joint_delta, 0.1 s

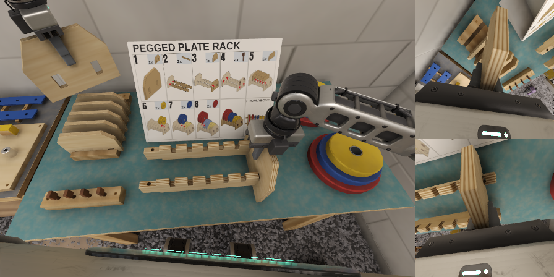R joints 55 40 -74 117 66 -91 63, 357 -119 95, -1 7 -100, 15 -99 -7, 15. L joints 75 51 -56 71 73 -107 -34, 520 396 251, 1 1 -100, -75 -66 -1, 15. Torso joints 404. Base. Head 4 56. Camera 111 5 525, 56 4 -83, 7 -100 0

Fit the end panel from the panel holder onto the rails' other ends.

R497505504503504508497486 L483564475663569504697485 B500500500 E500499
